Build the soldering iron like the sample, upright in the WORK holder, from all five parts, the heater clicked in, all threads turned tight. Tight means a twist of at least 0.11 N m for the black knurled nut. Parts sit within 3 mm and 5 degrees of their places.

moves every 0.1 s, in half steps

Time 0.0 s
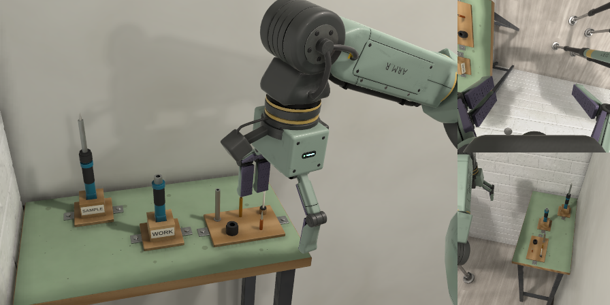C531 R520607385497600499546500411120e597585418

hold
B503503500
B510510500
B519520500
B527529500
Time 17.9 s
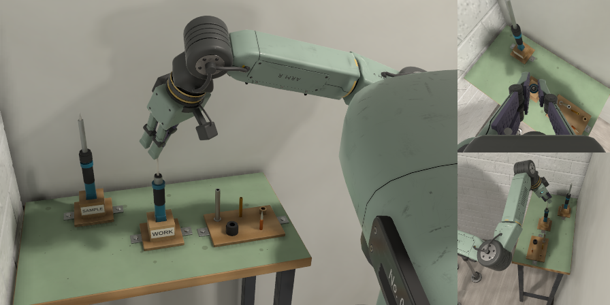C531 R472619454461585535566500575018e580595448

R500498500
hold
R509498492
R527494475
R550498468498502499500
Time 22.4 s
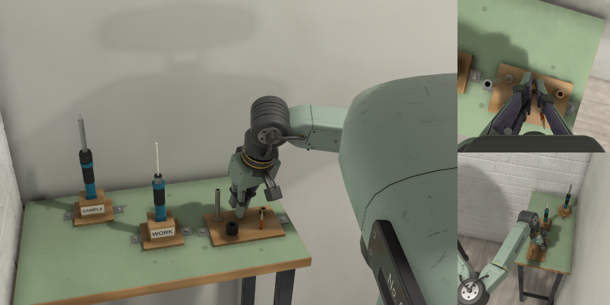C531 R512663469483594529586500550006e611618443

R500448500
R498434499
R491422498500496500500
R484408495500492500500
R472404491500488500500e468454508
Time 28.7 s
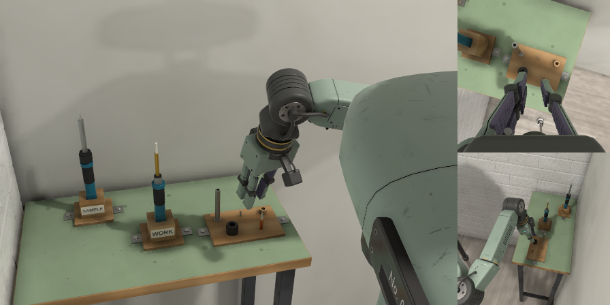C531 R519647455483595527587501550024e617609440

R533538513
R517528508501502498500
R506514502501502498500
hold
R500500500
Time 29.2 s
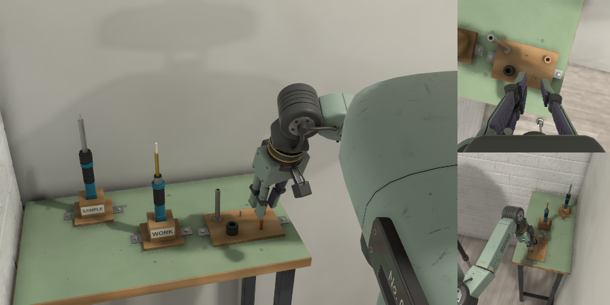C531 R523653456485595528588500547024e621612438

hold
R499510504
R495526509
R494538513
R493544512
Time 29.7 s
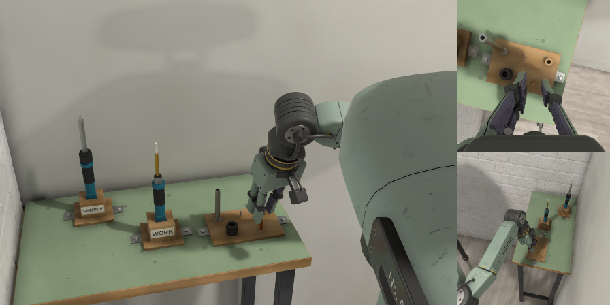C531 R522659458485595528588500547024e621614438

R497538508
R498530503
R499522502
R499516502
R500508500
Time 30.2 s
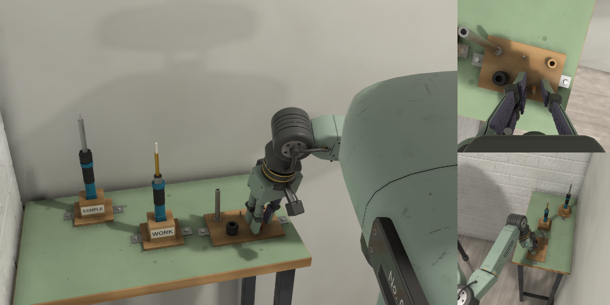C531 R522666459485595528588500547024e621617439

hold
hold
hold
R500500500500500500476
hold
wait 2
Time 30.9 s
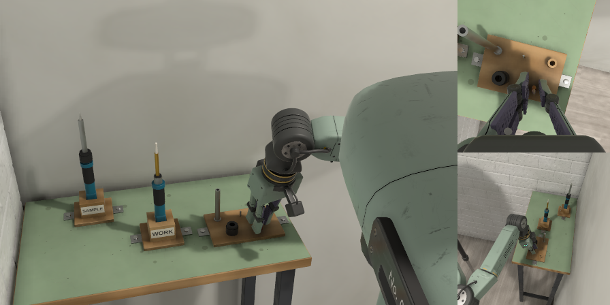C531 R522666459485595528588500547013e621618439

hold
hold
hold
hold
R500488500e502500501
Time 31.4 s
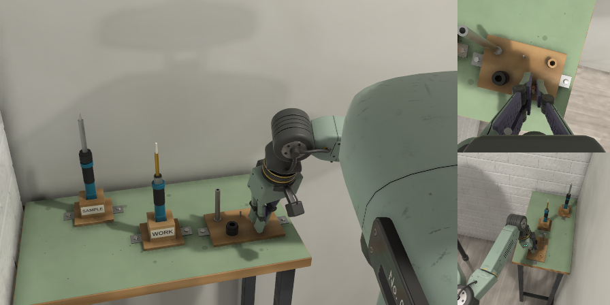C531 R522666459485595528588500547006e621618439

R500468500e498492503
R500444500
R497426500
R488416499498496499500
R476404499498490499500
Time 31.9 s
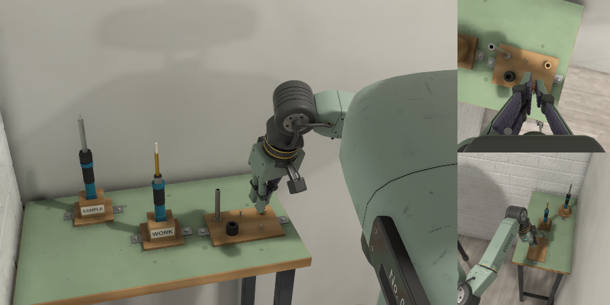C531 R521651459485595528588500548006e619610439

R458402498500486500500
R442406495500482500500
R428412494500482500500e427456524
R417422493500482500500
R409430492500482500500
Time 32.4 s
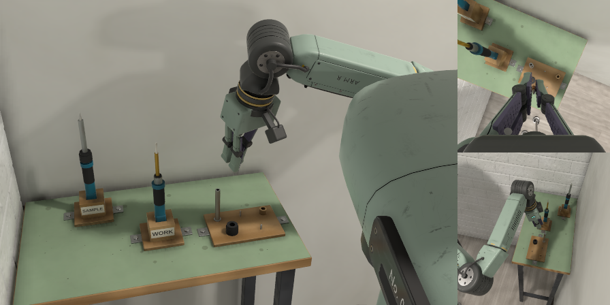C531 R505627458481595524580500561006e602597445

R405436494502482501500
R404442493500482503500
R408450494502484501500
R414456493502486501500
R427464493502490501500
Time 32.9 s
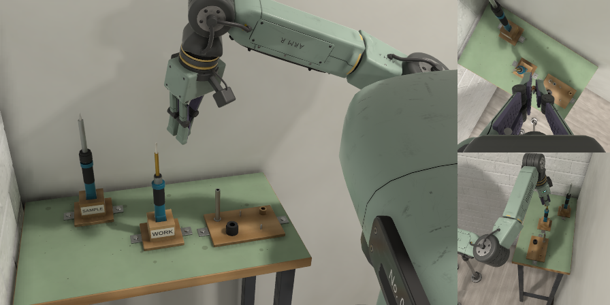C531 R481612456478595521570500572006e578587446

R441478494500494503500
R456494498
R472506501502498501500
R487508500
R497506500
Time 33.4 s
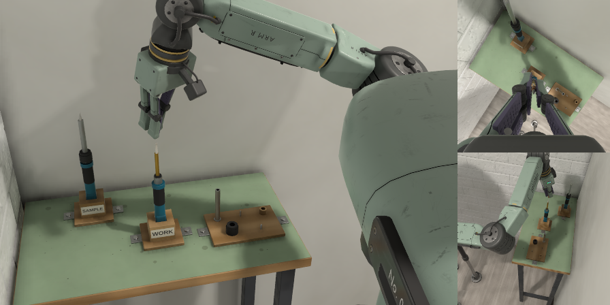C531 R471610455477595521567500574006e569585445

hold
hold
hold
R500504500
R500508500
R500512500
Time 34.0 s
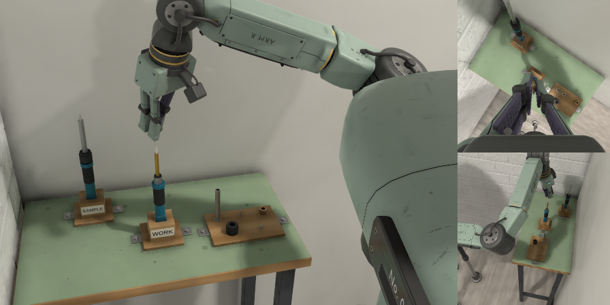C531 R471611455477595521567500574006e569586446

R500516500
R500516500
R500512500
R501506498
hold
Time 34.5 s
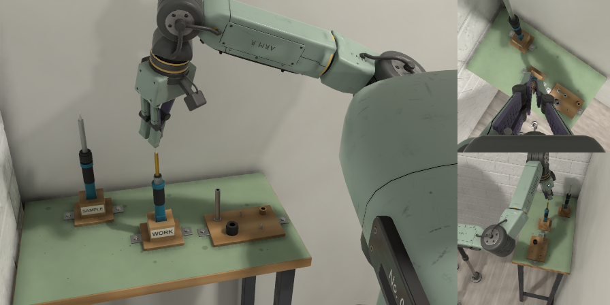C531 R471614455477595521567500574006e570587446

R500500500
hold
R500502500
R500510500
R500520500
R500522500
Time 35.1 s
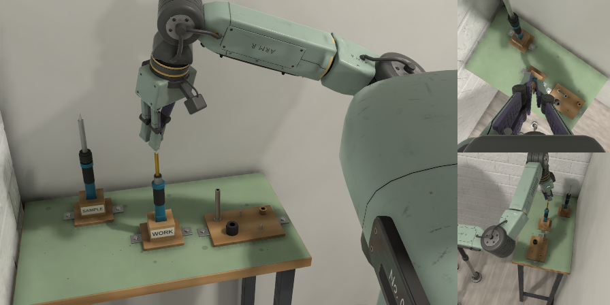C531 R471617455477595521567500574006e570588447

R500516500
R500508500
R500504500
hold
hold
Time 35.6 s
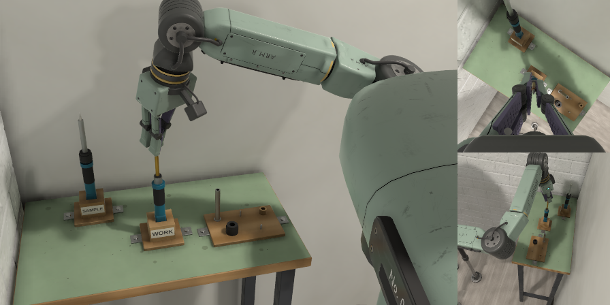C531 R471619455477595521567500574006e571589447

R500500500500500500521
hold
hold
hold
hold
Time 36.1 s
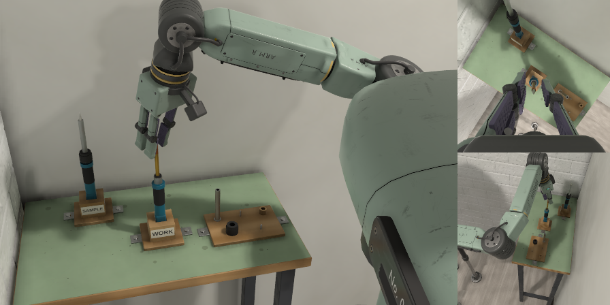C531 R471619455477595521567500574027e571589447

hold
R509498492
R527494475
R549498467500504500500e542506502
R565510472500508500500
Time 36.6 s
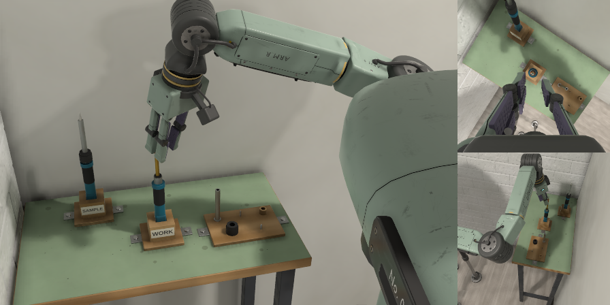C531 R478618450477595522568500573027e575589447

R575532493500512500500
R576554519500514500500
R569570539500516500500
R560574547502516501500
R551570545502514501500
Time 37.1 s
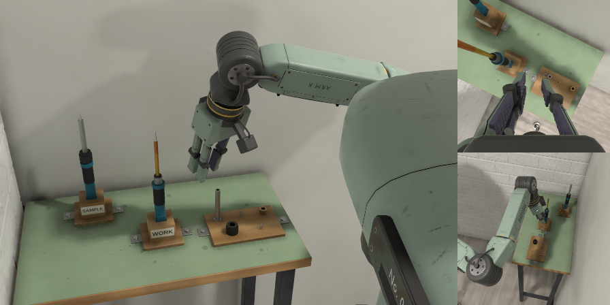C531 R495634457479594526577500563027e594598447

R540562539500512500500
R528554529500510500500
R517546521500506500500
R509532512500504500500
hold
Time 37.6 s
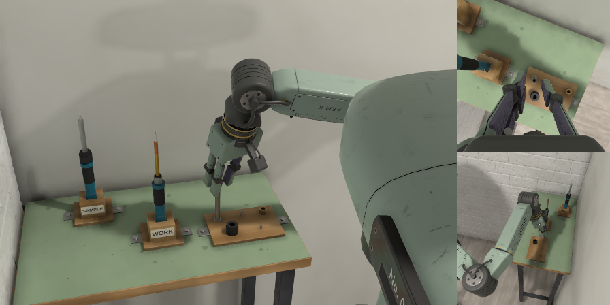C531 R501646463480594527581500558027e602605446

hold
R500500500
hold
R498512503
R493530509
R491548511e496530505
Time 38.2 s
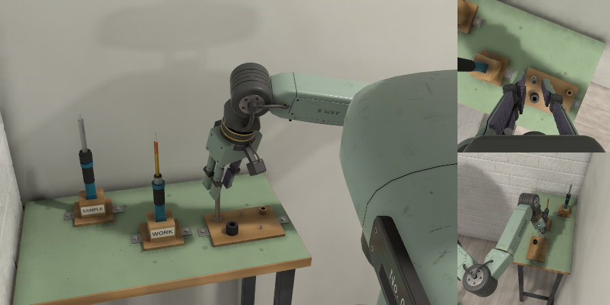C531 R500649464481594527581500558027e601606447

R493552512e496536505
R497546508
R498538503
R499528502
R500518500
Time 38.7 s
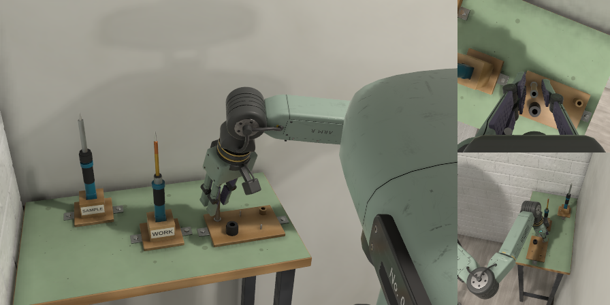C531 R499660466480594527581500558027e601613447

R500508500
R500502500
hold
hold
R500500500500500500473
hold
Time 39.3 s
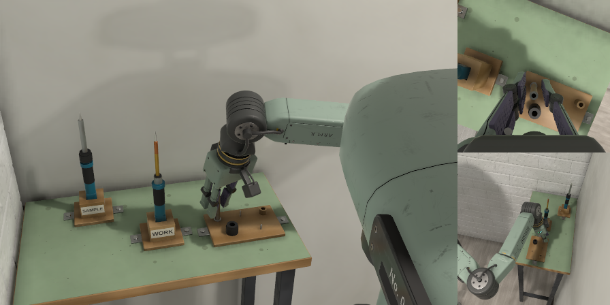C531 R499661466480594527581500558025e601614447

hold
hold
hold
hold
hold
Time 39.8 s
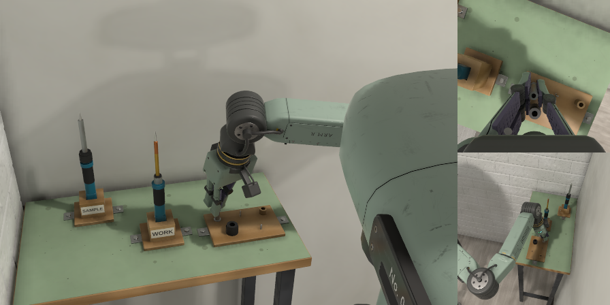C531 R499661466480594527581500558010e601614447

hold
R500488500
R500466500
R500442500
R498426499500498500500
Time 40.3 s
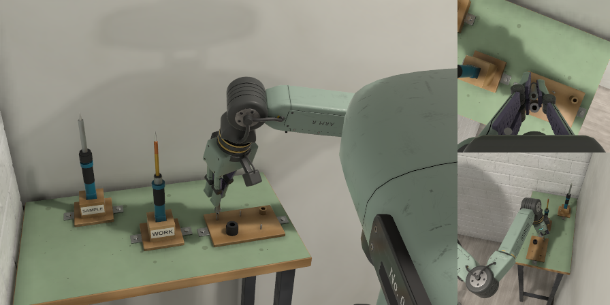C531 R499653466480594527581500558009e601610447

R494410498500496500500
R488398496500492500500
R478392493500488500500e470450499
R467392487500486500500e459452501
R457394484500488500500e447446499
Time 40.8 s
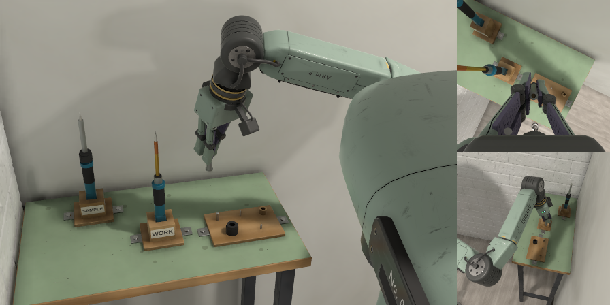C531 R494626464478594525576500565009e595597447

R448400479500488500500e438444497
R439408475500488500500e430448496
R434416474502488501500
R437430476502490501500
R442440477502490501500
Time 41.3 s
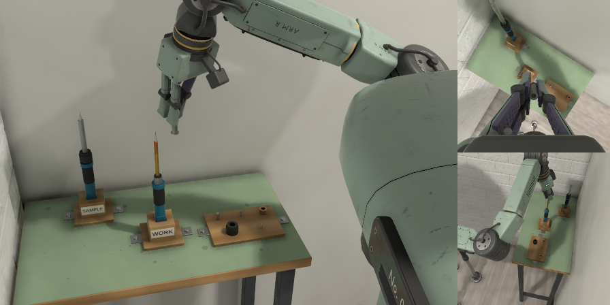C531 R478603457475594523569500573009e577584445

R452460483
R464480487
R476494491
R488504496
R497506500
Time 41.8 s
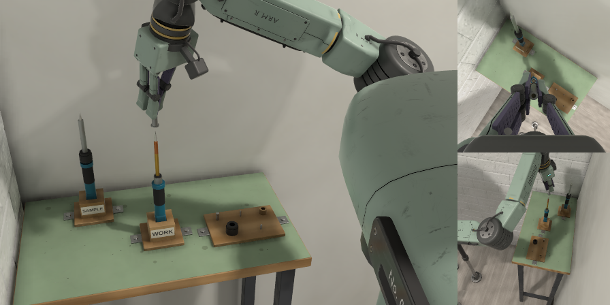C531 R471600455475594523568500574009e569580443

hold
hold
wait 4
R498512499
R498524499
R499532502
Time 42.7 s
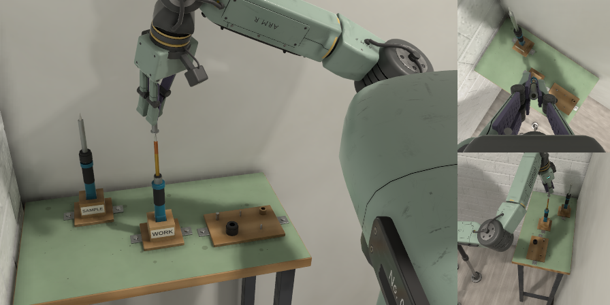C531 R471604455475594523568500574009e569582444

R499532502
R499532502
R500532503
R502528501
R501524498
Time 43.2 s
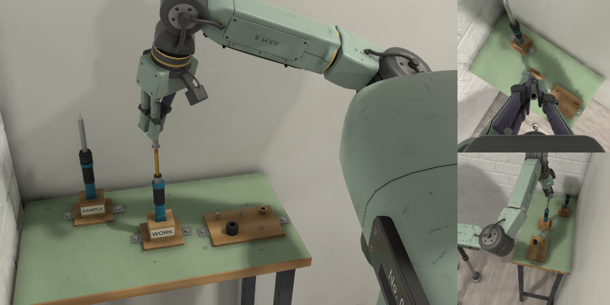C531 R471612455475594523568500574009e571585446

R500524497
R500524497
R500516497
hold
hold
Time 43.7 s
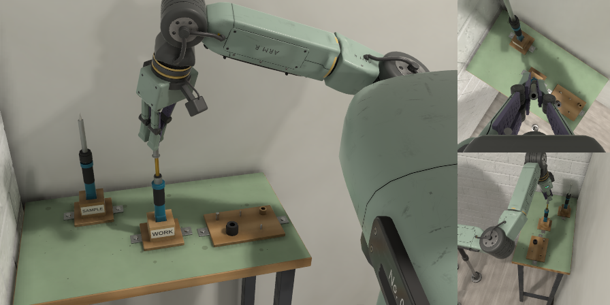C531 R471615455475594523568500574009e572588446

R500516500
R500532500
R502542501
R502540501
R502532501
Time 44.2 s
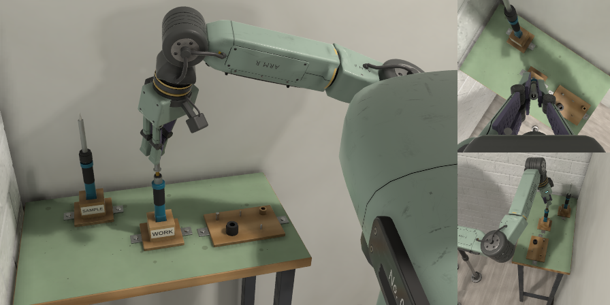C531 R471624455475594523568500574009e573591448

R500522500e501518506
R500512500
hold
hold
R500500500500498500533
hold
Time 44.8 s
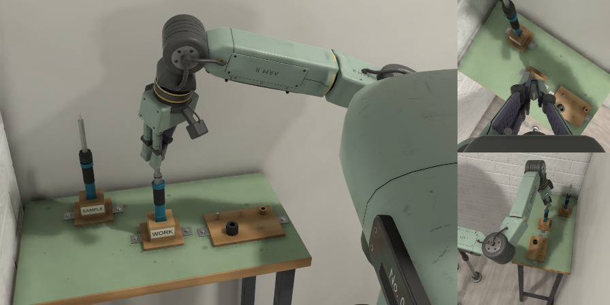C531 R471626455475594523567500574009e573594448

R500500500500500500500
hold
hold
hold
hold
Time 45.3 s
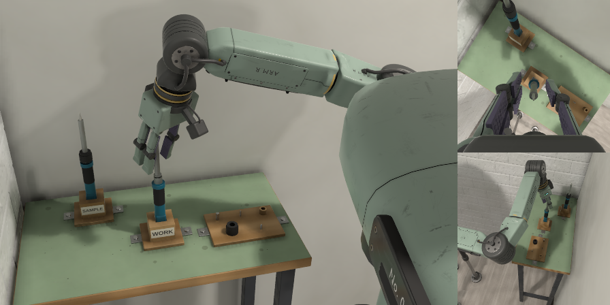C531 R471626455475594523567500574043e573594448

hold
R502500497
R517496485
R532494472
R551498464497498495500
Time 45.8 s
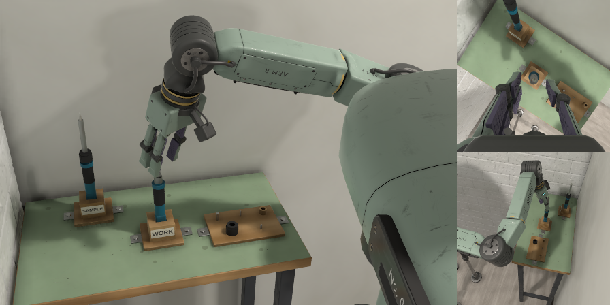C531 R476625451475594523567500574042e576593448

R563508465492498491500
R573530481488496486500
R579548496488494483500
R579562509485492480500
R576566517484492482500
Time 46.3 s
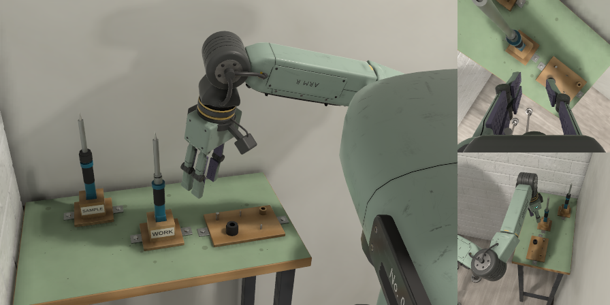C531 R495636449487598512563499578042e589597448

R571568520484492482500
R561564520487494484500
R548558517488496486500
R539552515490496487500
R525544510495496491500
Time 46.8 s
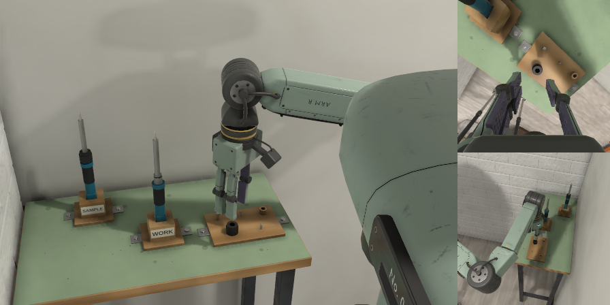C531 R509651453499600500559500581042e598606448

R515538507497498495500
R505522504
hold
hold
hold
R495516503
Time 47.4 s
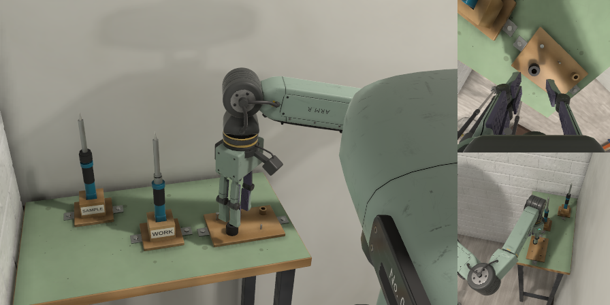C531 R510655454500600499559500581042e598609448

R488532509
R488540509
R491538508
R496532505e499526502
R497524500e499522502
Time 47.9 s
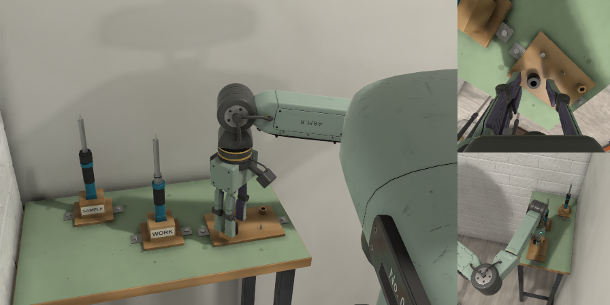C531 R507664456500600499559500581042e597613448

R498516499e500510500
R500510500
hold
hold
hold
